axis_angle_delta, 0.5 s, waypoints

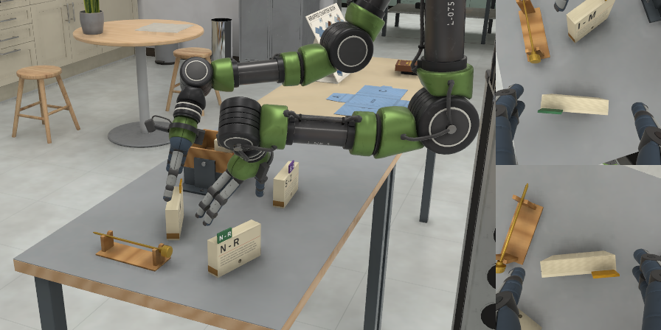R 591 67 116, 25 7 -97, 26 -97 0, 126, tips 0 -79 144, 12 77 145, -12 78 144. L 415 186 135, 35 -21 -91, -50 -87 0, 126, tips 0 79 143, 12 -77 145, -12 -77 145. Base. Camera 99 1315 691, 23 -90 -37, -97 -25 0

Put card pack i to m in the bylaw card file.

right position: -0.1 0.2 -4.5; rotation: 0.18 -0.98 -0.04 0.2; gripper: 11.4; thumb: 0.0 1.4 0.2; index: 0.0 -1.2 0.2; middle: 0.0 -1.1 0.2
left position: -0.1 0.0 0.0; rotation: 0.00 -1.00 0.08 0.1; thumb: 0.0 0.0 0.0; index: 0.0 0.0 0.0; middle: 0.0 0.0 0.0
base: 0.0 0.0 0.0
